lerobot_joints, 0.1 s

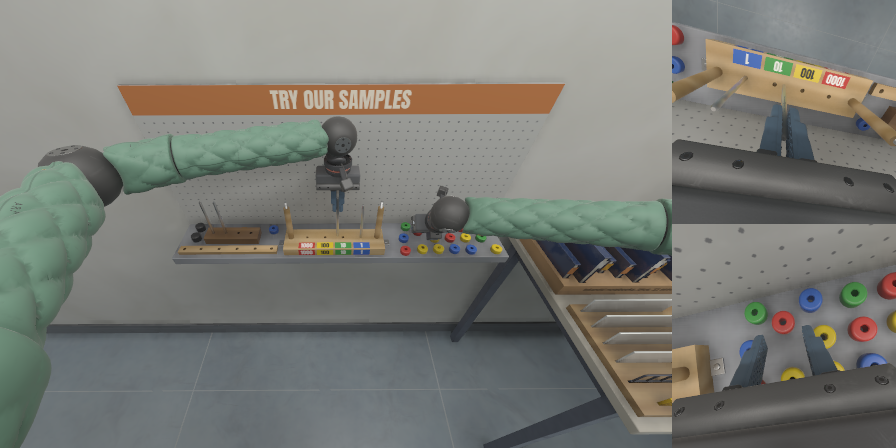R joints 79 59 -104 119 -143 62 79, 747 -279 50, 57 0 -82, -1 -100 0, 42. L joints 81 28 -87 104 82 -91 75, 732 -13 159, -1 0 -100, 0 100 0, 7. Torso joints 749. Base. Head 0 44. Camera 147 -5 662, 72 0 -70, -1 -100 0
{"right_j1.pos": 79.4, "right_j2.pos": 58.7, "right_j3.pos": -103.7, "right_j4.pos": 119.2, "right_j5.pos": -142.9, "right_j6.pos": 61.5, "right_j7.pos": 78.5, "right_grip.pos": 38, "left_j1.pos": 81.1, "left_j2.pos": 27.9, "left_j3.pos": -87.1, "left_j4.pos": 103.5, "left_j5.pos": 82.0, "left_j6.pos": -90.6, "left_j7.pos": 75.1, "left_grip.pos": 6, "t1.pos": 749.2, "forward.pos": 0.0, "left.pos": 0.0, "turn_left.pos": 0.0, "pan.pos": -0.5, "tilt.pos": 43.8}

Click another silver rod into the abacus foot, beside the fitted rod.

{"right_j1.pos": 79.4, "right_j2.pos": 58.6, "right_j3.pos": -103.7, "right_j4.pos": 119.3, "right_j5.pos": -142.9, "right_j6.pos": 61.6, "right_j7.pos": 78.6, "right_grip.pos": 38, "left_j1.pos": 81.0, "left_j2.pos": 26.3, "left_j3.pos": -86.9, "left_j4.pos": 102.2, "left_j5.pos": 81.7, "left_j6.pos": -90.6, "left_j7.pos": 75.4, "left_grip.pos": 0, "t1.pos": 749.2, "forward.pos": 0.0, "left.pos": 0.1, "turn_left.pos": 0.0, "pan.pos": -0.4, "tilt.pos": 43.7}
